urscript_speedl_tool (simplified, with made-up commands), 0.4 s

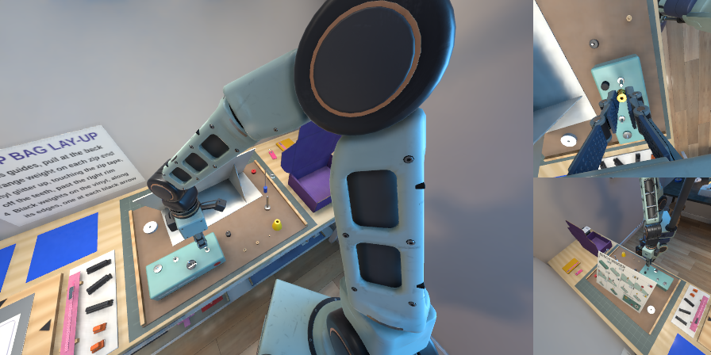R -207 551 219, -7 100 -4, 51 0 -86, 15. Base. Camera 1526, 0 75 66, 100 0 0

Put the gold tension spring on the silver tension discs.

speedl(in_tool([-0.131, 0.049, 0.050, 0.00, 0.00, 0.00]), a=5)
rq_move(241)
set_base([0.000, 0.000, 0.000])
